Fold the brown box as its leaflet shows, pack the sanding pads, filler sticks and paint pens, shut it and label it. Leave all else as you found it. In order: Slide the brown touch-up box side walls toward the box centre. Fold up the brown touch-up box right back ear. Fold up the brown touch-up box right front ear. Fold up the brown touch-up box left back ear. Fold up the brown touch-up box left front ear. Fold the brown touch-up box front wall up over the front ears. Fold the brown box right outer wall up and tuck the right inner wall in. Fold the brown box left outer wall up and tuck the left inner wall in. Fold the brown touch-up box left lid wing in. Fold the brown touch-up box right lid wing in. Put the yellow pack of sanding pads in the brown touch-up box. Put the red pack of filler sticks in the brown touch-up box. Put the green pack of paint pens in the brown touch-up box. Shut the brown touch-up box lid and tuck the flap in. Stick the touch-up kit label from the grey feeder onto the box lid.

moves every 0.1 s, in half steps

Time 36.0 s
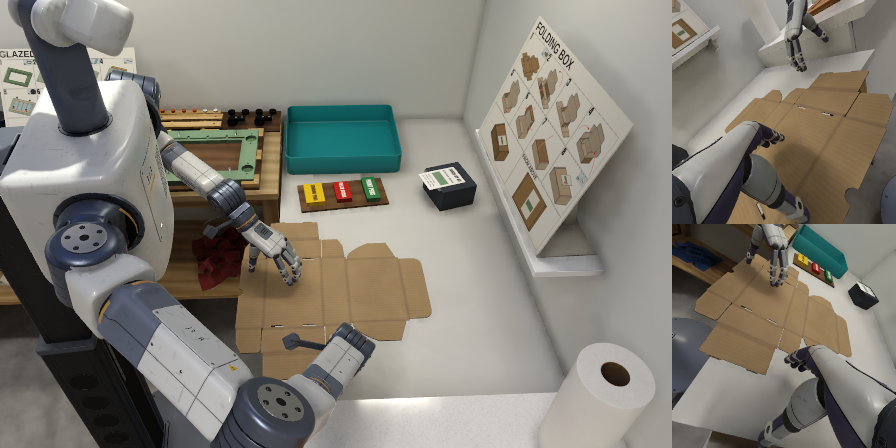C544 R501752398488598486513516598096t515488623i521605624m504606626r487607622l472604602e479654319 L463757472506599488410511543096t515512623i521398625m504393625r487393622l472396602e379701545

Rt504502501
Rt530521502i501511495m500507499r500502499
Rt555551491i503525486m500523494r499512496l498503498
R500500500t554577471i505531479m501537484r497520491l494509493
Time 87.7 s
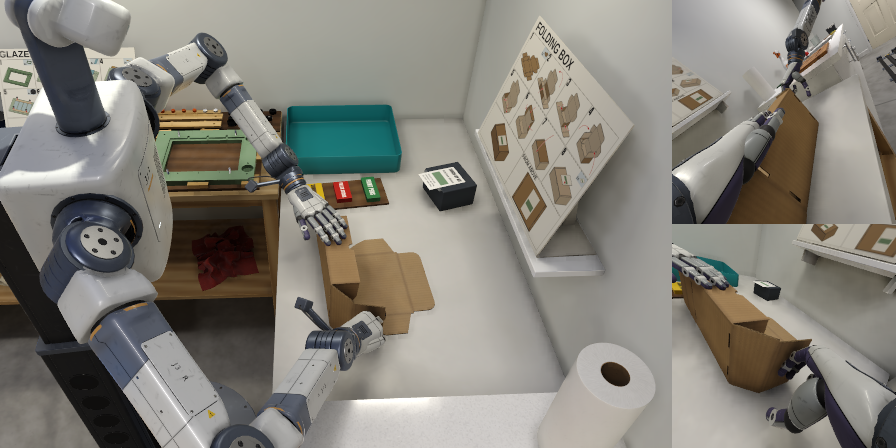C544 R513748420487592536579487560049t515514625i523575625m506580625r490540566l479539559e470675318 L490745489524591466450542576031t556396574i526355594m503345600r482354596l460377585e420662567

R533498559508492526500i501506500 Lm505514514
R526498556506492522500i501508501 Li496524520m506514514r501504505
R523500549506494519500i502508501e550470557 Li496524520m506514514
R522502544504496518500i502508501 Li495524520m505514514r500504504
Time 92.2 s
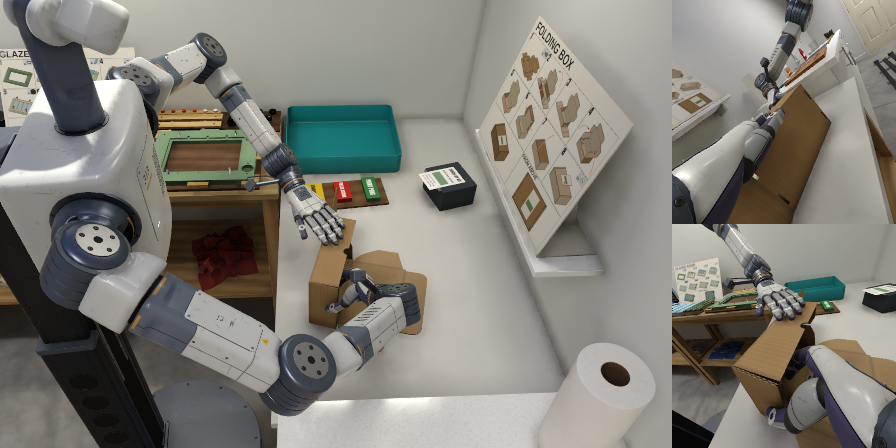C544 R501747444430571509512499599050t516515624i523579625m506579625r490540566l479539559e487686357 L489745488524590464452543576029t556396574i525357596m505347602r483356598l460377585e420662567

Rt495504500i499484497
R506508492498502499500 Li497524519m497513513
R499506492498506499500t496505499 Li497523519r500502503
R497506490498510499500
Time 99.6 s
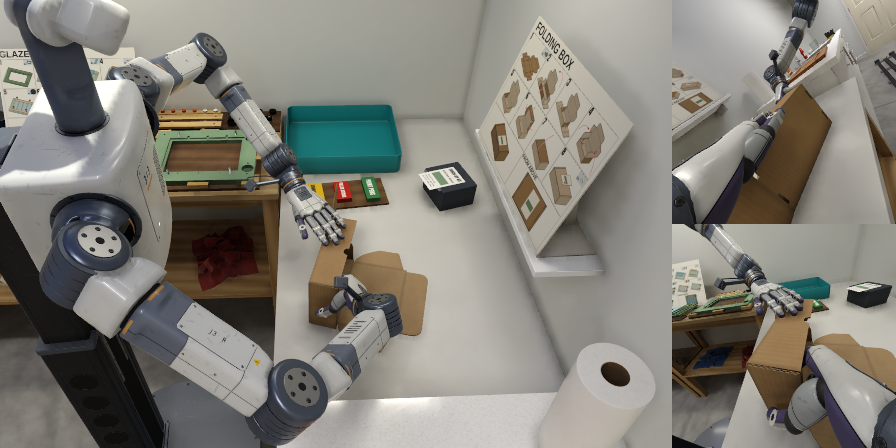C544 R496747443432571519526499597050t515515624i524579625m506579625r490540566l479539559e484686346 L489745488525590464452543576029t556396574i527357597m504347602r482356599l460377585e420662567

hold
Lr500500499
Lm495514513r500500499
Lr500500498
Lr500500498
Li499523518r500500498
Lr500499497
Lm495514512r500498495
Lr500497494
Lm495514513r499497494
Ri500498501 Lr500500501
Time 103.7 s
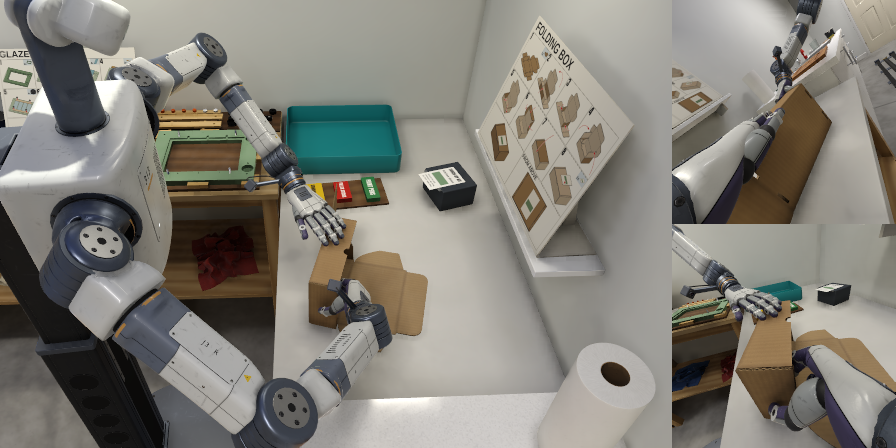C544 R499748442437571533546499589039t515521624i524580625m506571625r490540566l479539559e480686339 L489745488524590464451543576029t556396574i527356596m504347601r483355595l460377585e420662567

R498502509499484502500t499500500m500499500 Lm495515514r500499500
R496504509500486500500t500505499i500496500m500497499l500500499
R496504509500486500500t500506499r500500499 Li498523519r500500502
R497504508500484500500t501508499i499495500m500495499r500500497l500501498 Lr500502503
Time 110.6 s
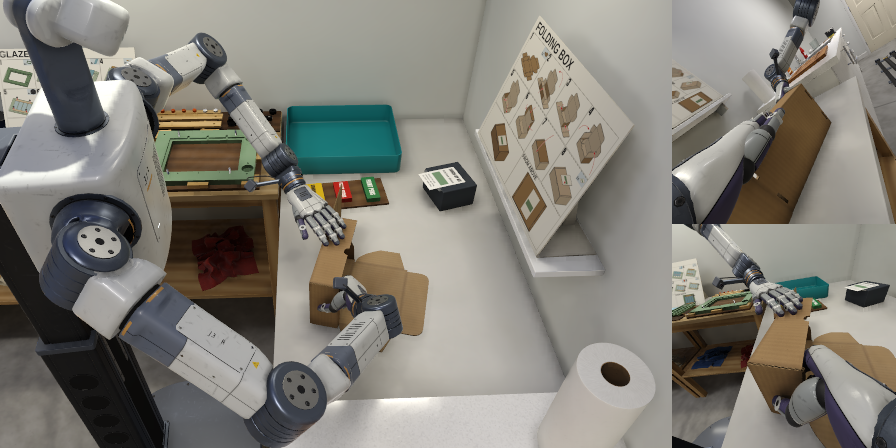C544 R496748442432571519527500596003t514532623i523549624m507550623r490540562l479540556e483686346 L489745488524590465451543576029t556396574i526357597m504347602r482355597l460377585e420662567

Rt506539481r500500497l500500498
hold
Ri495481490m498483489r500501497l500500498
hold
L499536504
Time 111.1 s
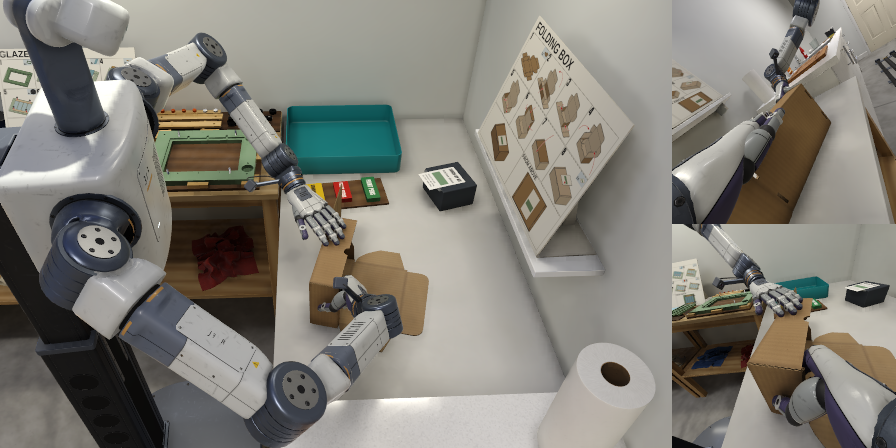C544 R496747442432571519527500596003t514532623i523549625m506550624r490541557l479540552e483686346 L489745488524590465451543576029t556396574i526356597m504347602r482355597l460377585e420662567

Rr499501499l500501499 L500508500m497514514
L496482505r501502503
L477476548512498511500m498511510r500499500
Rr500501499 L454482596507502508500i499514510m499509507r500499499
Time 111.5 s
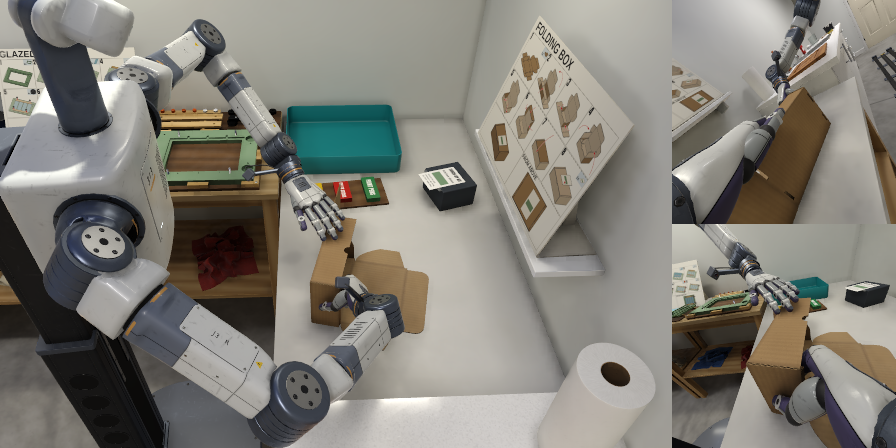C544 R497748442432571519527500596003t514532623i523550625m506550624r490542557l478541551e483686346 L486739494521593469449538577015t556396574i526374612m502358613r482356599l460377585e419654569

L438482621503506502500i499509506m500504503r500499498e403456518
L431484611502504501500i501486490m501502501e390480508
L412504569499488502500i501482485m502491492r500501500
R501502498 L397522526497474500500i501483485m502489490r500501500
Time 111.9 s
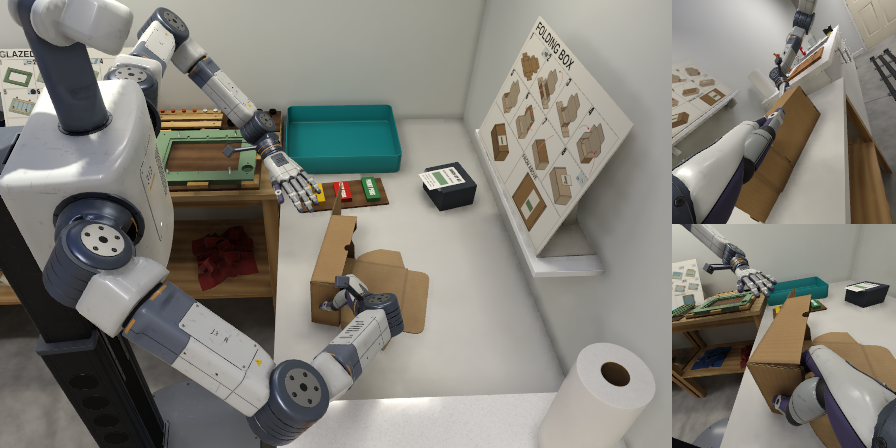C544 R497747443432571519527500596003t514532623i523550625m506550624r490543556l478541551e483686346 L470737513523592468447539575021t556396574i526363603m503356611r483360603l460377585e397648571

R494500498500496490500 L394532499497468498500m502490491r500496495
R488496496500492480500 L400534488498468496500i501496496m501493493
R484494495499490477500 L406534483498470496500
R484494495499490477500 L405534480496468495500
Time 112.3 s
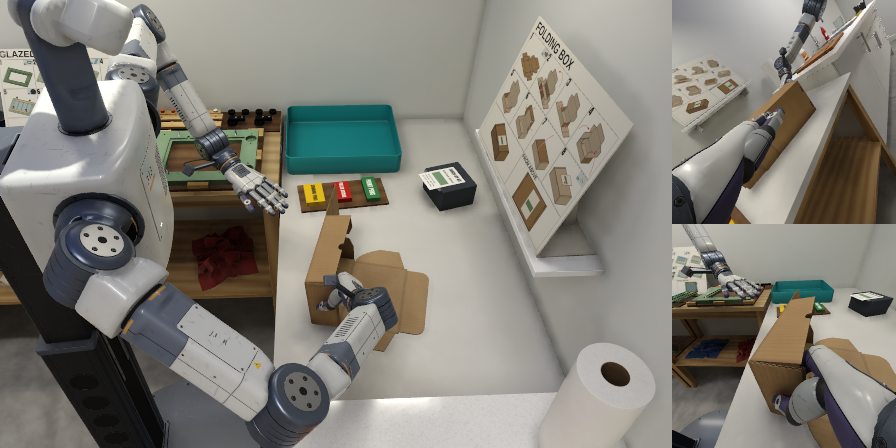C544 R495747442441579515521497598003t515532623i523550625m506550624r490543556l478541551e483684343 L450744510532590472432543560029t555396574i527357597m504347603r483358601l460377585e384645570

R484494495501490476500 L404536479496466495500
R482494497500490473500 L401538479498464496500r500501500
R481496496500488473500e505476484 L401542479498462496500r499498497
R480498497500488470500e505474484 L424550479500454500500r499497496e594592500
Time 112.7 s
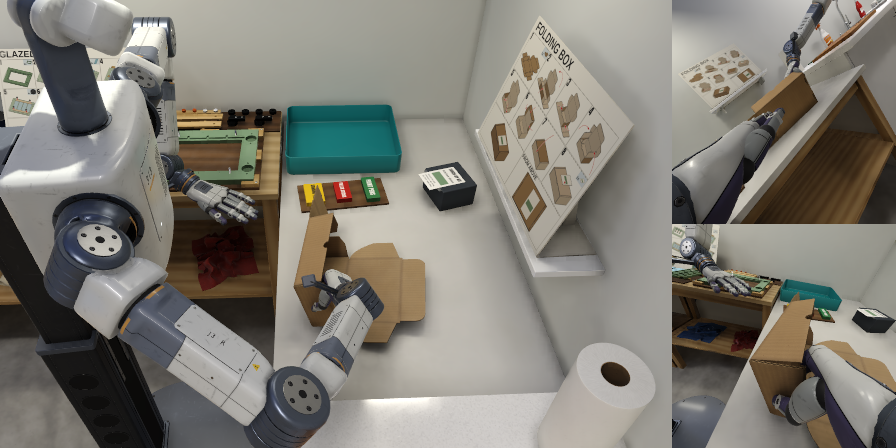C544 R491746441457589511513494599003t515532623i523550625m506550624r490543556l478541551e484680339 L429752506542588480420547538029t556396574i527356597m504347602r483359603l460377585e392649571

R478500496501488468500t504538480m499483490e503478482 L471558476504446508500e575616486
R476502492502486467500e500482483 L502552477505452514500r500496495e543600479
R476504489502486467500e499484484 L508528486504474508500e515552486
R476508489504486468500 L506508495
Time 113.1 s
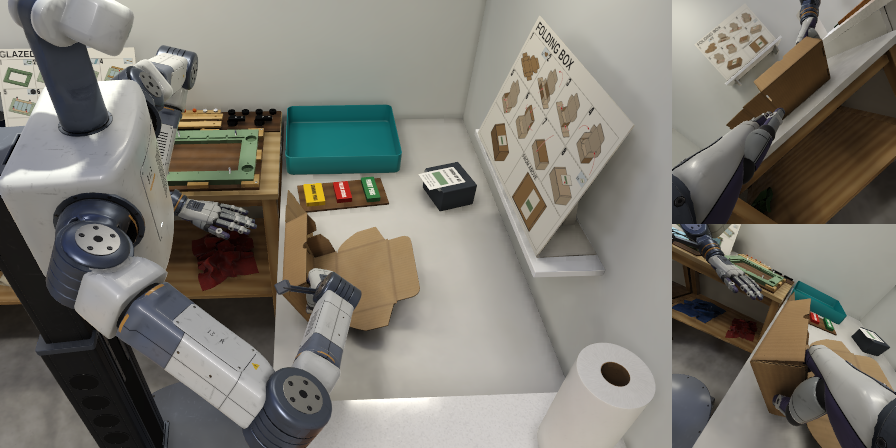C544 R487746439478597509501491600003t514533623i523550625m506551625r490543556l478541551e484675336 L428760503540591493410540516029t556396574i527356597m504347602r483358602l460377585e402668568

R474510491504486468500
R471518486503484470500 L504500501500500500500
R468532476501480476500
R464550471502480484500
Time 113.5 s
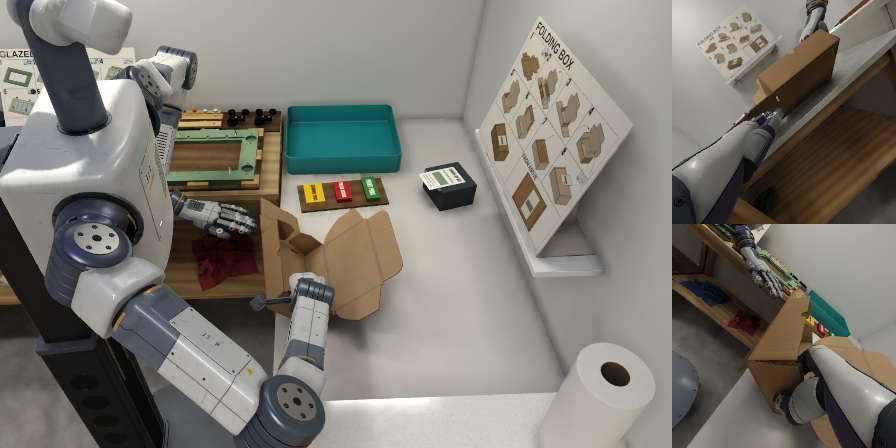C544 R481749437497599511486489598003t514533623i523550625m506551624r490543556l478541551e482675332 L428760504540591493410541516029t556396574i527356597m504347602r483358602l460377585e402668568

R467568471500486493500
R475564479498492499500
R487540490
R497518498m499484492 Li499501500
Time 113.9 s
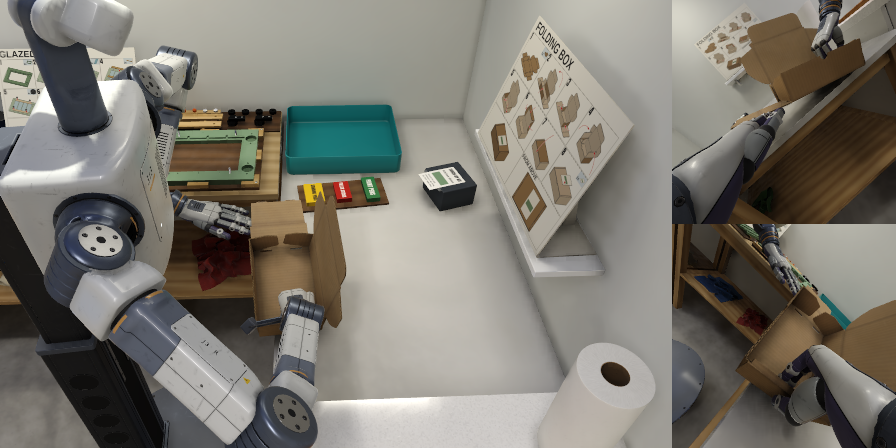C544 R477757434500599511481489598004t515532623i523551625m506550623r490543556l478541551e479679331 L428760503540591493410540516028t556396574i527357598m505347602r483358602l460377585e402668568

L500500500
Li499499498
hold
Li500500501m500499498
L500500497
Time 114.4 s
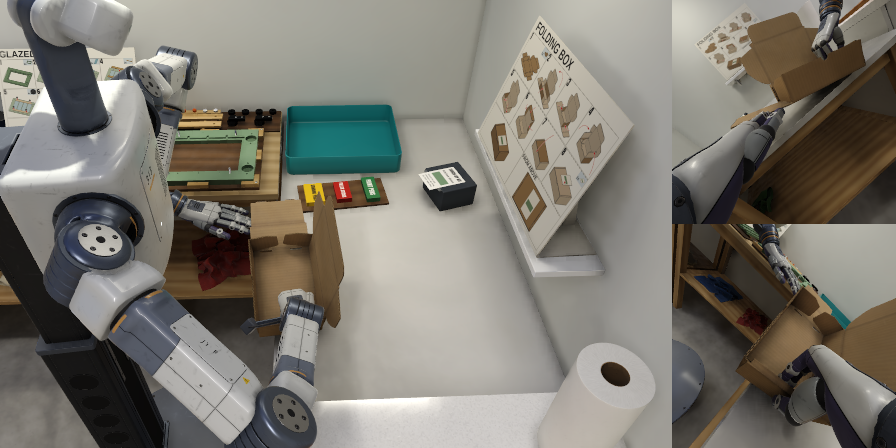C544 R477758434500599512481489598003t515532623i523551625m506550623r490543556l478541551e479679331 L428760503540591493410540516028t556396574i526358598m504347603r483358602l460377585e402668568

Li501499499
hold
hold
Rt502539480m499485492 Lt502501501i500500501m500501502
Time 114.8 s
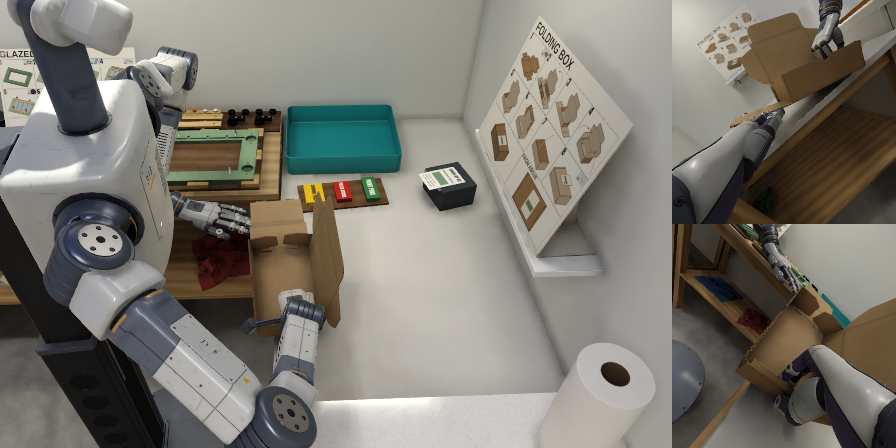C544 R477758434500599512481489598003t515532623i523551625m506550623r490543556l478541551e479679331 L428760503540591493410541516029t556396574i527357598m504347602r483358602l460377585e402669568

Lt517516510i499508509m501506507r500501501l501501501
Lt522544528i498517516m501520516r502541520l501514511
Lt503573543i498531522m502529518r505586505l510556517
Lt461589541i498523515m502535514r507592463l517579488
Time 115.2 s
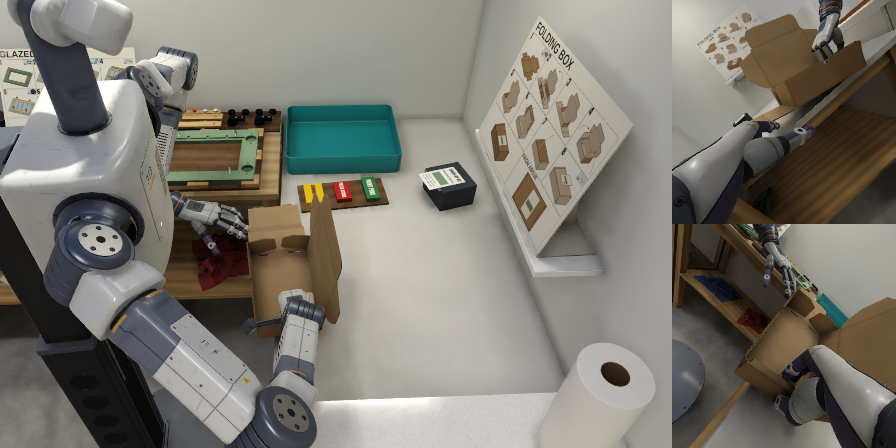C544 R477758434500599511481489598003t515532623i523551625m506550624r490543556l478541551e479679331 L428760503540591493410541516059t572452611i525381618m506373621r486428617l466417604e402669568

Lt442574522i499515508m501525507r505554444l515562462
Lt456539506i499509504m500516502l512524462
Lt481520497l505503484
Lt491508497m500502500l502500494
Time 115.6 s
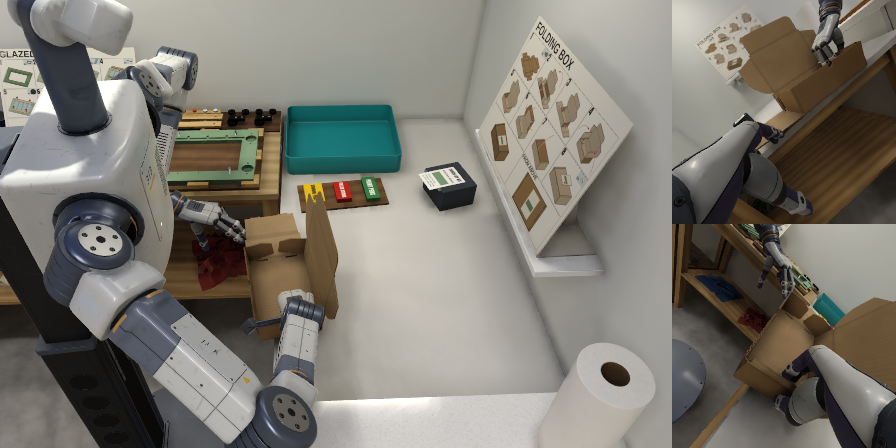C544 R477758434499599511481489598003t514533623i523550625m506550624r490543556l478541551e479679331 L428760503540591493410541516096t520509624i524394624m506395625r490459566l478461563e402669568

Lt494505498m500499500l501500496
R500504500498502503500 Ll500500498
R500504500493508502500 Ll500500499
R497504500489514502500 L511498498500500503500t499500500
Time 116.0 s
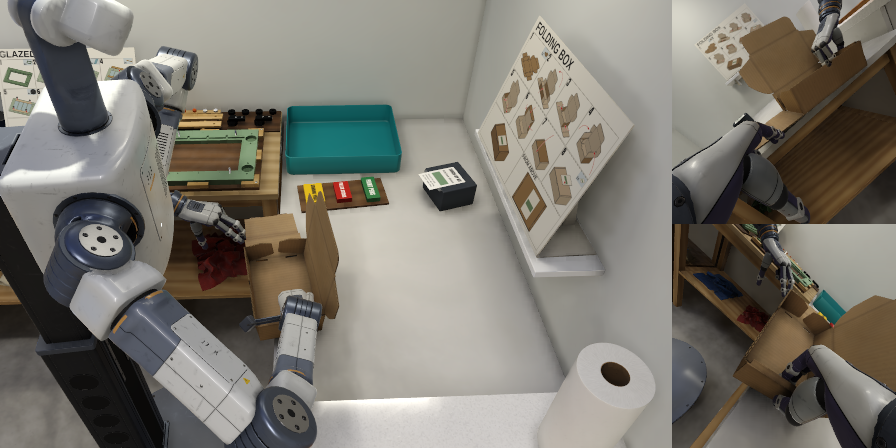C544 R477758434500600508484492598003t514533623i523550625m506551624r490543556l478541551e479679331 L428760503540592493410540516096t515512623i523394624m506394625r490460566l479461560e402669568

R494506501486518502500 L535494496501500508500e494482505
R494506501486518502500 L554494495500500510500e488478506
R496506499487518500500 L561498495501500508500m500499500e494484505
R497504500489516502500 L550500497t501500500e499494502
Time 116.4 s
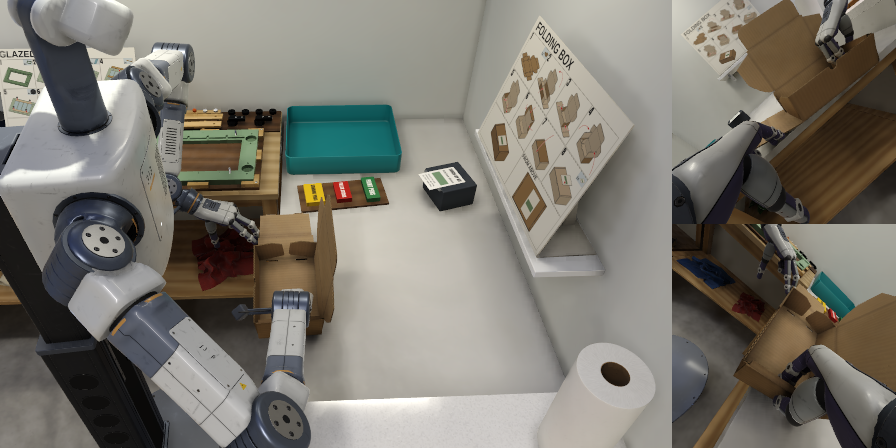C544 R476758433502600500496500600003t514532623i523550625m506550624r490543556l478541551e477683331 L438759503534594495407534516096t515512623i523396625m503396625r490460566l479461560e401665569

Ri495482490 L528500496i501498499m503497500
Lm503495500
R499504502499500502500 L502500494i500499500m504494500
Ri495483492m499486493 Lm504493499
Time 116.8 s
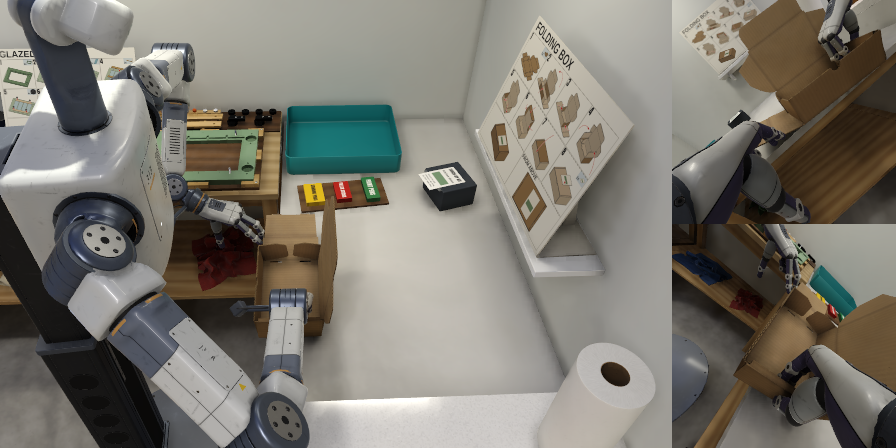C544 R476758433502600498499502600003t514532623i524550625m506550624r490543556l478541551e476684332 L440760503534594495407534515096t516512623i524395625m503397626r490460566l479461560e401665569

Lm505493498
Lm505492498
Ri495481490 Lm506493498
Lm507494499
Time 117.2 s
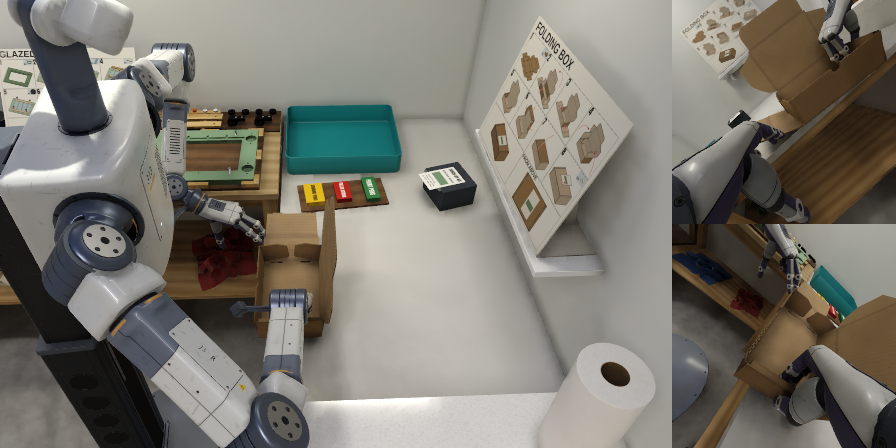C544 R476758433502600498498502600003t513532623i523550625m505550624r490543556l478541551e476684332 L440760503534594495407534515096t516512623i524394624m504394625r490460566l479461560e401665569

Lm507494499
Ri495483491 Lm507495499
hold
hold
